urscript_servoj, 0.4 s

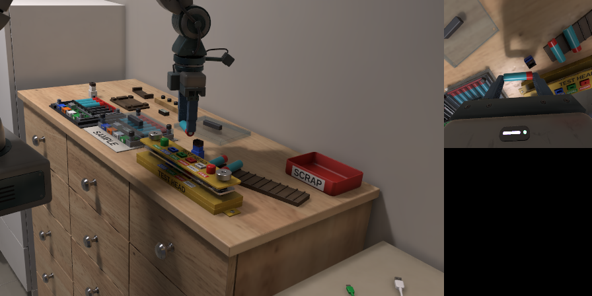R joints 0 28 -15 114 11 39 2, 506 -98 981, 0 -1 -100, -40 -92 0, 63. Torso joints 585. Base. Camera -175 -922 1336, 65 67 -36, 74 -67 7
servoj([0.0046, 0.4939, -0.2574, 1.9906, 0.1861, 0.6762, 0.0290])
rq_move(110)
set_torso([0.585])
set_base([0.000, 0.000, 0.0000])

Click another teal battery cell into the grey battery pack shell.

servoj([-0.1090, 0.4459, -0.0920, 2.0546, 0.0702, 0.6412, -0.2037])
rq_move(133)
set_base([0.000, 0.000, -0.0001])
